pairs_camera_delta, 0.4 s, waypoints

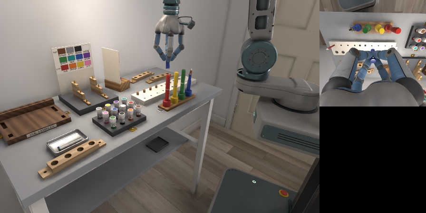R 35 -203 842, -4 88 48, -100 -1 -6, 9, tips 0 -13 156, 14 0 157, 0 15 157, -14 0 157. Base. Camera 408, 4 -88 -48

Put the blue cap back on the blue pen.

position x=+93 y=-11 z=-1 rotation rx=-0.1 ry=+0.1 rz=-0.2 grip=-9 thumb thumb_x=+0 thumb_y=+21 thumb_z=-14 index index_x=-32 index_y=+0 index_z=-23 middle middle_x=+0 middle_y=-34 middle_z=-24 ring ring_x=+34 ring_y=+0 ring_z=-24 | base forward=+0 left=+0 turn_left=+0.0
